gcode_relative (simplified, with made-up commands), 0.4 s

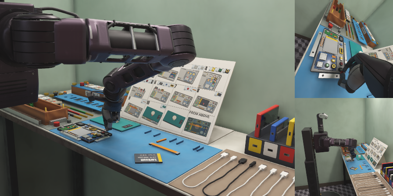R 415 25 26, -6 -10 -99, 53 84 -12, 0, tips 15 30 90, 16 48 91, 5 37 54, -9 35 48, -18 35 44. Base. Camera -247 -711 387, 74 63 -24, 65 -76 3

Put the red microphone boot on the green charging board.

G91 G1 X-19.1 Y86.1 Z-0.5 A1.1 B-0.9 C15.2 S0.1
